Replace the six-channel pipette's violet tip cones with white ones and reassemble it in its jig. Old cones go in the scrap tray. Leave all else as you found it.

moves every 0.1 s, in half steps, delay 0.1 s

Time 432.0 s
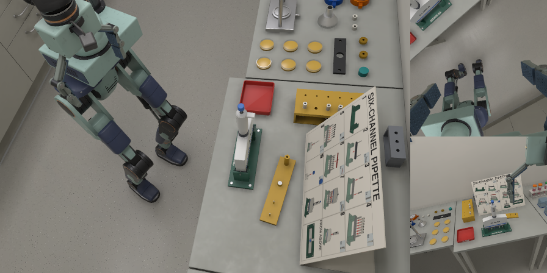C558 R420652385500600500445500416138e381584464

hold
B504502500
B516506500
B530512499
B542518499
B549521499
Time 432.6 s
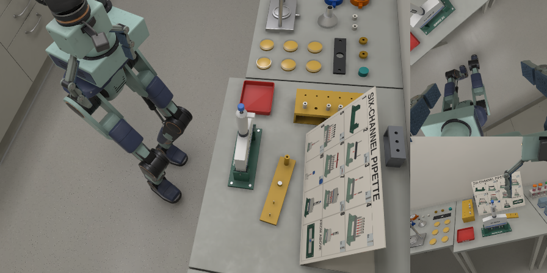C558 R429652383500600500445500416138e388583463

B551521500
B546519500
B535514499
B521509499
hold
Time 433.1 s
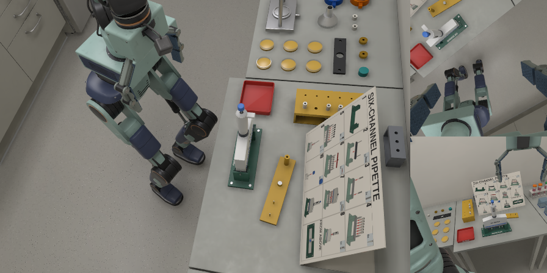C558 R455652379499600500445500417138e414584458

hold
hold
hold
hold
hold
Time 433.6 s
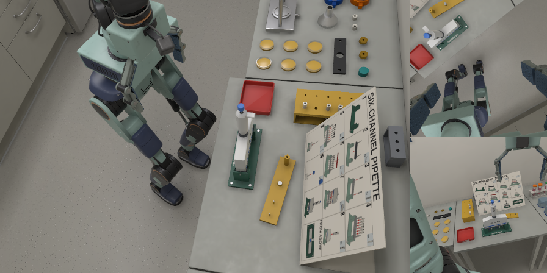C558 R454652379500600500445500417138e416584458

R507506503500506500460
R517514506500514500460
R528524511500522500460
R537530516500530500460
R543532517500534500460
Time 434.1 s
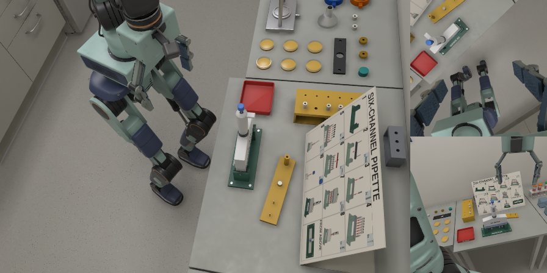C558 R459656381500600500435500424111e417584458

R543536517500536500460
R543536517500536500460
R542536518501536498461
R545536517501536498500
R545536517500536500500
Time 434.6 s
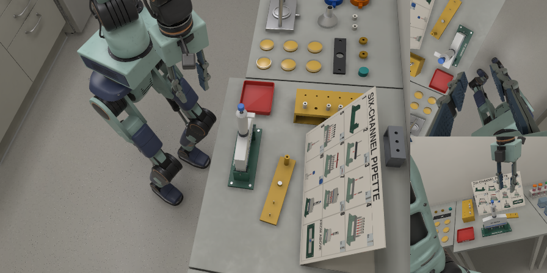C558 R471666385500600500413500451038e419584456

R545536517500536500500
R543536517500536500500
R543538517499538497500
R542540518499538497500
R542538518500536500500
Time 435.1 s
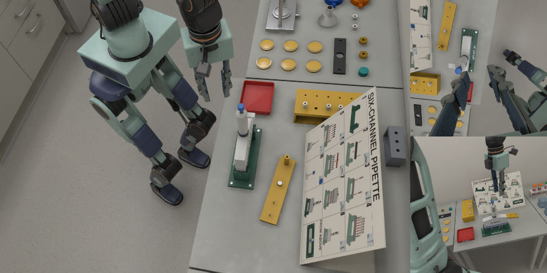C558 R483676390500600500401500484035e424585452

R543538517500536500500
R544538515501534498500
R537534514501530498500
R528526511500524500500
R518518509500516500500
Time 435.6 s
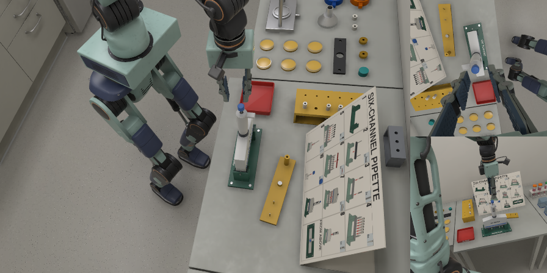C558 R494686394500600500401500515035e430587448

R509508504
hold
hold
hold
hold
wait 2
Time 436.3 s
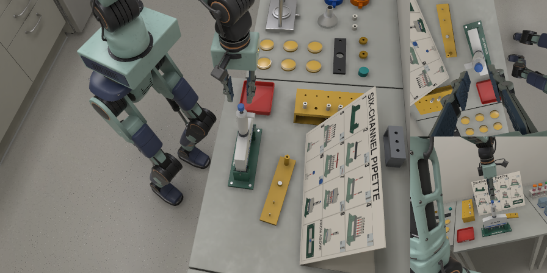C558 R495688395500600500402500520035e432588448

R499510502
R499524502
R499536502
R500538500
R500532500
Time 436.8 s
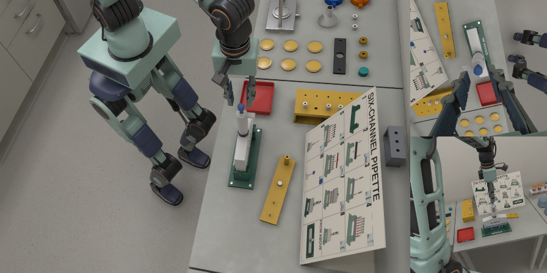C558 R495693395500600500402500520035e432589447

R500524500
R500512500
hold
hold
R500500500500502500473
hold
